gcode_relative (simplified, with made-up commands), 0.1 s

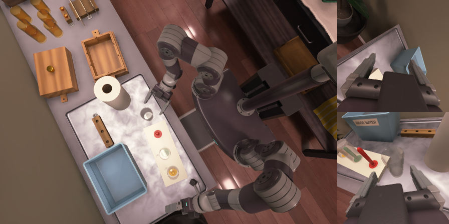R 325 -247 106, 76 34 -56, 39 -92 -2, 94. L 475 234 204, 78 -1 -63, 49 -61 62, 94. Base. Camera 358 -48 1123, -8 -13 -99, -86 51 1

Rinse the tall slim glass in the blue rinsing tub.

T1 G91 G1 X8.1 Y3.0 Z-7.6
